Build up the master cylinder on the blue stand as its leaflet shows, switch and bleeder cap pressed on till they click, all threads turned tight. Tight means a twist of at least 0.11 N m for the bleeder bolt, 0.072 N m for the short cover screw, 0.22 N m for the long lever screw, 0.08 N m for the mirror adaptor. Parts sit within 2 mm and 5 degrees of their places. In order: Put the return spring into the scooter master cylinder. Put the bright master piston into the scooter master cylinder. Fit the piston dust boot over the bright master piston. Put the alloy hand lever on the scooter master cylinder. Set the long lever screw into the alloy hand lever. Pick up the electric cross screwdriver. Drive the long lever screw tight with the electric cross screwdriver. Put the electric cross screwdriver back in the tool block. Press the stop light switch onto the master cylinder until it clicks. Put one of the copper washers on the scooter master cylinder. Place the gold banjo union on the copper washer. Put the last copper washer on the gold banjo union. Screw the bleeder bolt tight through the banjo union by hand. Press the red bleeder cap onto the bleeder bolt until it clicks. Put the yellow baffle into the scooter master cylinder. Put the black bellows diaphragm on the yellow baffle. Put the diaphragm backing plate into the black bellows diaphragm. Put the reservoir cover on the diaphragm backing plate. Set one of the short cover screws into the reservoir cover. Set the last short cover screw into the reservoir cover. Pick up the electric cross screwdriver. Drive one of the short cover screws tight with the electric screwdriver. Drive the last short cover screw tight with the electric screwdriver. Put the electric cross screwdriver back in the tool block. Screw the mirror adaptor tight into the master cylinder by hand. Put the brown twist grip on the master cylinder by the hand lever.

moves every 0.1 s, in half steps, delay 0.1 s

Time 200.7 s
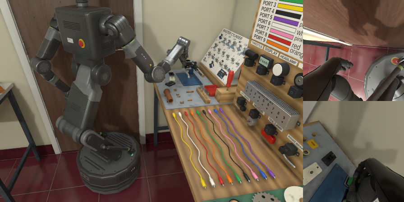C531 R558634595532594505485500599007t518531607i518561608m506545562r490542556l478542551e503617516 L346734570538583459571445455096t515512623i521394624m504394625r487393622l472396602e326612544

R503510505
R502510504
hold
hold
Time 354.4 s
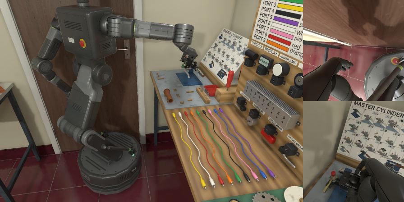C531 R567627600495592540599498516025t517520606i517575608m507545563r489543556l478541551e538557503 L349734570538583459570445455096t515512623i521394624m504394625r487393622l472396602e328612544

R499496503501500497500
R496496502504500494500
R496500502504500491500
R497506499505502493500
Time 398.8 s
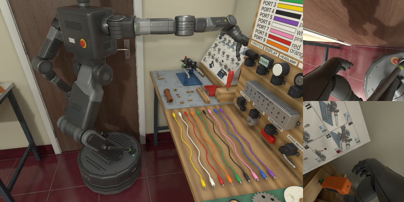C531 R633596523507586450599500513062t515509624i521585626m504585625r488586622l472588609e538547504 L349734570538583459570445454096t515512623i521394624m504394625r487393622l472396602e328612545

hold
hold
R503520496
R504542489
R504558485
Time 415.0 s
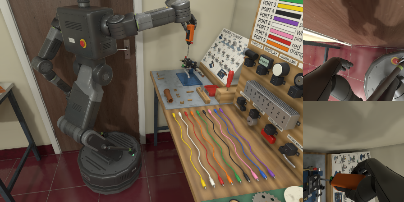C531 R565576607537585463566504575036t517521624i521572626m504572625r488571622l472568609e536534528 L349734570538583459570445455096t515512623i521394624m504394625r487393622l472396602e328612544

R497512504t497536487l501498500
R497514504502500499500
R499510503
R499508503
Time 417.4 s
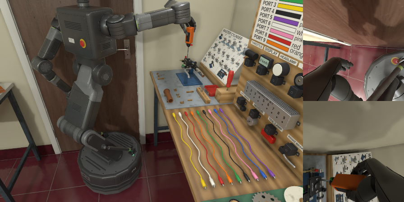C531 R564580607539585465566501575036t514520624i521571625m505571625r488572622l472568609e537536528 L348734570538583459570445455096t515512623i521394624m504394625r487393622l472396602e328612544

hold
R500514500
Rt502537487m500489497
hold
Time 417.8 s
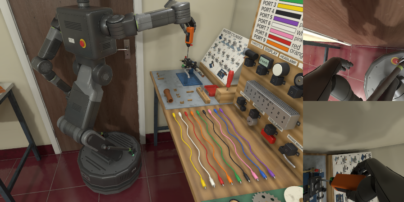C531 R564580607539585465566501575036t514520624i521571625m504571625r488572622l472568609e537536528 L348734570538583459570445455096t515512623i521394624m504394625r487393622l472396602e328612544

R502514499
hold
hold
hold
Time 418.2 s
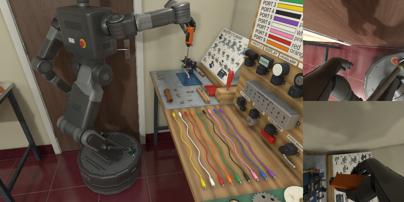C531 R564580607539585465566501575036t514520624i521571625m504571625r488572622l472568609e537536528 L348734570538583459570445455096t515512623i521394624m504394625r487393622l472396602e328612544

hold
hold
Rt503537487r500495499
hold
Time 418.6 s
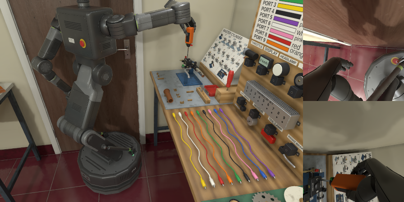C531 R564580607539585465566501575036t514520624i521571625m504571625r488572622l472568609e537536528 L349734570538583459570445455096t515512623i521394624m504394625r487393622l472396602e328612544

hold
R502512499
hold
hold
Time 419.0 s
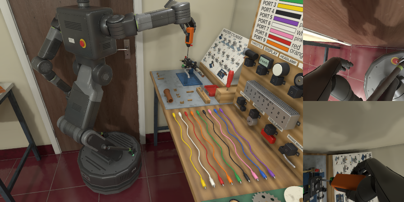C531 R564581607539585465565501576036t514520624i521571625m504571625r487572622l472568609e537536527 L349734570538583459570445455096t515512623i521394624m504394625r487393622l472396602e328612544

hold
R502512499499502503500
hold
Rt506538486i499483495r501495499l501498500
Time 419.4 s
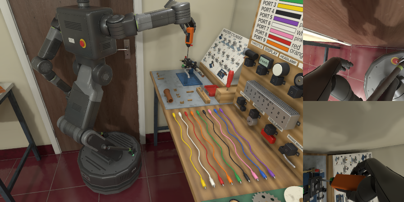C531 R564581608539586466565501576036t511519624i521569625m504571625r487572622l472568609e537536527 L349734570538583459570445455096t515512623i521394624m504394625r487393622l472396602e328612544

hold
Rt510540486i499486496m500491497r500495499
hold
R501506497497502504500
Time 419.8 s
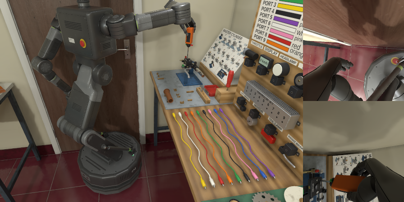C531 R564581608539586467564501577036t509518624i521568624m505571624r488573621l472568609e537536527 L349734570538583459570445455096t515512623i521394624m504394625r487393622l472396602e328612544

R501502497497494504500t513540486m499491498l500498500
R501498497496488502500
R500496496496486502500t513541485
R499496498498486501500
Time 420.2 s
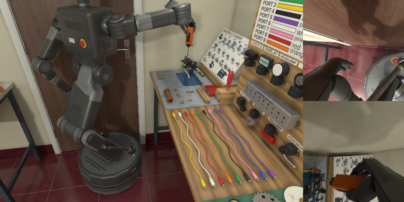C531 R564581607541586469557502582036t513519624i521569625m504571624r487573621l471567609e537537524 L349734570538583459570445455096t515512623i521394624m504394625r487393622l472396602e328612544

R499494498500486500500i499484496l501501500
R498494501500490500500
hold
Rt506538486i499481495m500489497l500498500
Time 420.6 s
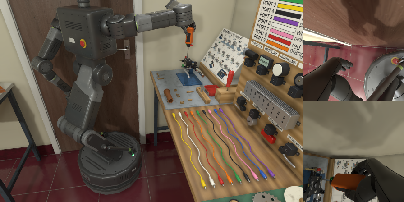C531 R564580607543586472550503587036t516520624i521571625m504572625r487572621l472568609e538537521 L349734570538583459570445454096t515512623i521394624m504394625r487393622l472396602e328612544

hold
hold
R499496503500498500500i500481495l501501500
R498494501500492500500
R498494501500488500500
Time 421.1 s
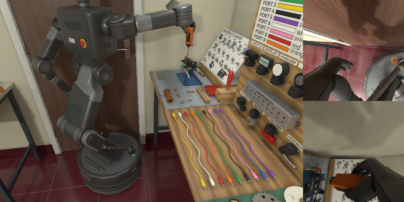C531 R564580607544586474548503588036t517521624i521571625m504572625r487572621l472568609e538537520 L349734570538583459570445455096t515512623i521394624m504394625r487393622l472396602e328612544

R498496501499490498500l500499500
R497496504499494498500
R497496504t502537486i499479494
hold
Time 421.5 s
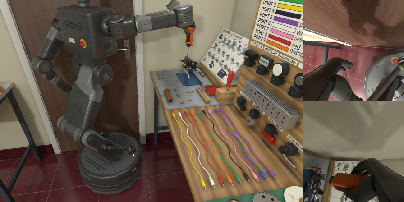C531 R564580606545586476543503590036t518521624i521572626m504572625r487571621l472567610e538538518 L349734570538583459570445455096t515512623i521394624m504394625r487393622l472396602e328612544

hold
R499488503
R499480503e498488496
R500468504502500499500t501537487l501501500e497484499
R498458505e497484499
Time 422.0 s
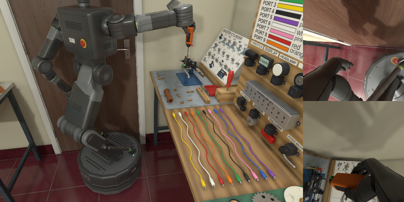C531 R565579606545586476543503590036t519521624i521572626m504572625r487571621l472567610e538537518 L349734571538583459570446455096t515512623i521394624m504394625r487393622l472396602e328612544

R493464504r500496499e498488501
Rl500499500e499496503
R499500503
hold
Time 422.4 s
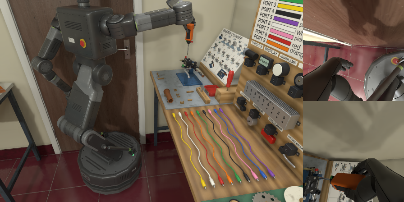C531 R564575606546586476543502590036t519521624i520572626m503572625r487570621l473567610e537535518 L349734570538583459570445454096t515512623i521394624m504394625r487393622l472396602e328612544

hold
hold
hold
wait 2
R517498480501506502500
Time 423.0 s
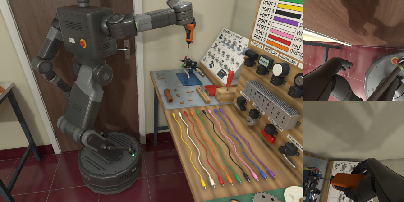C531 R564575607546586476543502590036t519521624i520572626m503572625r487570621l472567610e537535518 L349734570538583459570445455096t515512623i521394624m504394625r487393622l472396602e328612544

R538496454502512504500
R555498432502518504500
R560502428502522504500
R562508427502524504500e497510450
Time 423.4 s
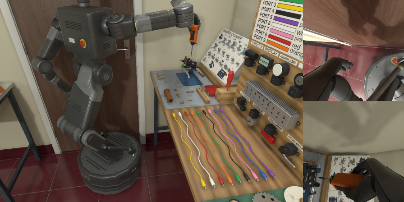C531 R573575595541587473552502585036t519522624i520572626m503572625r487570621l472567610e538537510 L349734570538583459570445455096t515512623i521394624m504394625r487393622l472396602e328612544

R561510429502526504500e496506455
R559510430502526504500
R559510430502526504500
R562512427501526502500
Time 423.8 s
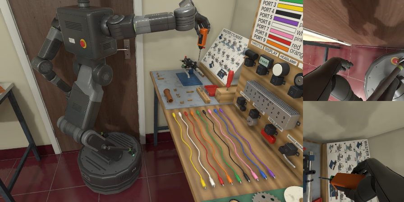C531 R585578581533589468566503575036t519522624i520572626m503572625r487570621l472567610e537539501 L349734570538583459570445454096t515512623i521394624m504394625r487393622l472396602e328612544

R560514428501526502500
R559516430499526503500
R561514429499526503500
R561514429498526501500
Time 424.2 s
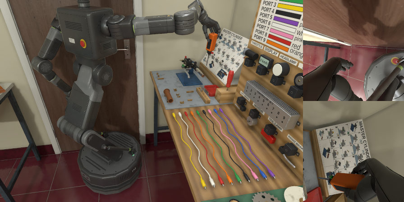C531 R597581566525589463578504562036t519521624i520572626m503571625r487570621l472567610e536542496 L349734570538583459570445455096t515512623i521394624m504394625r487393622l472396602e328612544

R561514429497526499500e497504486
R559514430497526499500e498502492
R559516430497526499500e496498493
R558520428497526499500
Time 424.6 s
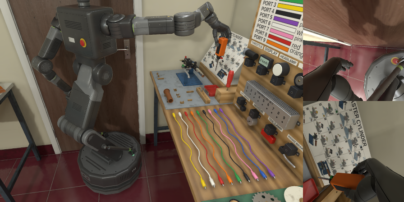C531 R609585551518589458588505547036t519522624i520572626m503571625r487570621l472567610e536543494 L349734570538583459570445454096t515512623i521394624m504394625r487393622l472396602e328612545

R560514428497526499500
R561516429496526500500
R560518432496524500500
R560518432495524498500
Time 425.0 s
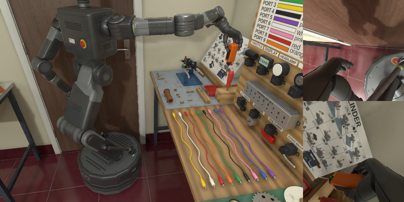C531 R621589536510588454595506531036t519522624i520572626m503571625r487570621l472567610e537544497 L349734570538583459570446454096t515512623i521394624m504394625r487393622l472396602e328612544

R557516431495524498500
R555514435495522498500
R547512443495518498500t499536486i500478493l500501500
R536508460495512498500
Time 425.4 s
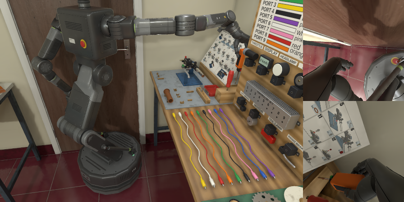C531 R631593523503587450598506516036t519522624i520573626m503571625r487570621l472567610e538546504 L349734570538583459570445454096t515512623i521394624m504394625r487393622l472396602e328612544

R525504474496508497500
R513498489l500499499
hold
R499496503
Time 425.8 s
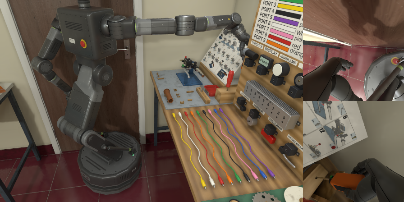C531 R635594519502586449599506513036t519522624i520573626m503571625r487570621l472567609e539547508 L349734570538583459570445454096t515512623i521394624m504394625r487393622l472396602e328612544

hold
hold
R497508504497500499500
R495518503
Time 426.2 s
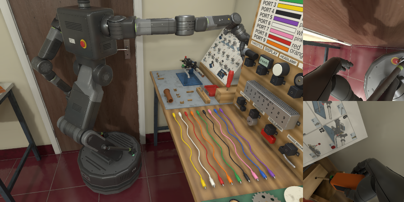C531 R635594519502586449599505513036t519522624i520573626m503571625r487570621l472567609e539547508 L349734570538583459570445454096t515512623i521394624m504394625r487393622l472396602e328612544

R496522502
R496518502
R497516504
R498514505
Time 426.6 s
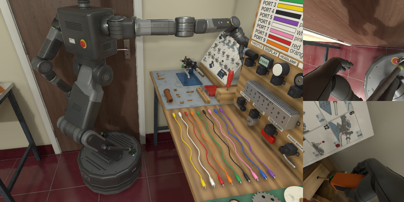C531 R634599518502585448599505513036t519522624i520572626m503571625r487570621l472567609e538549507 L349734570538583459570445454096t515512623i521394624m504394625r487393622l472396602e328612544

hold
hold
R499496503
hold
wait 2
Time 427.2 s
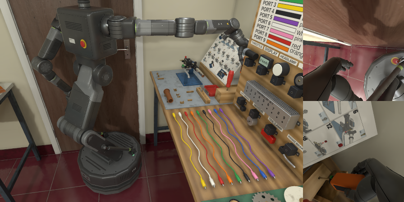C531 R634600518502586448599505513036t519522624i520572626m503571625r487570621l472567609e539549507 L349734570538583459570445454096t515512623i521394624m504394625r487393622l472396602e328612544

hold
R499494503
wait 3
R497522504e502504504
R497544504e501512506
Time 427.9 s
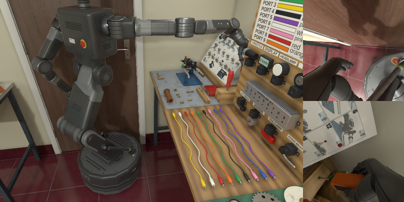C531 R634600518502586448599505513036t518522624i520572626m503571625r487570621l472567609e539549507 L349734570538583459570445454096t515512623i521394624m504394625r487393622l472396602e328612544

R499554503
R499548503
R499532503
R499520503
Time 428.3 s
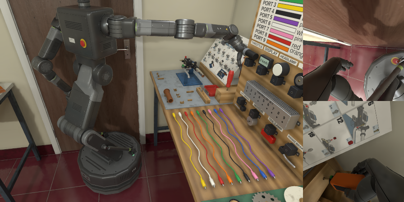C531 R634611518502586448599505513036t518522624i520572625m503571625r487570621l472567609e539553509 L349734570538583459570445454096t515512623i521394624m504394625r487393622l472396602e328612545

hold
R498500505
hold
hold
